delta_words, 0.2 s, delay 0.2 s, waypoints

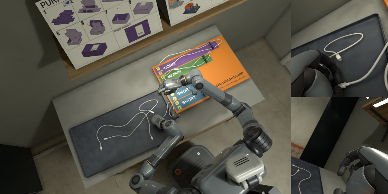R 27 1309 410, -58 76 -29, -79 -62 -4, 13, tips 17 26 108, 26 67 109, 6 44 75, -13 40 67. L 6 1505 286, 2 100 2, 83 -1 -56, 0, tips 16 -36 105, 25 -56 108, 6 -44 71, -13 -40 63. Base. Camera 1508, -5 96 29, 100 5 0

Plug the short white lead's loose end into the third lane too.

R down 1 tipaway 0 close 1t500500499i500500500m500500500r500500499 L down 1 cw 1 open 1t502492498i499510495m500500496r500500496 B500500500
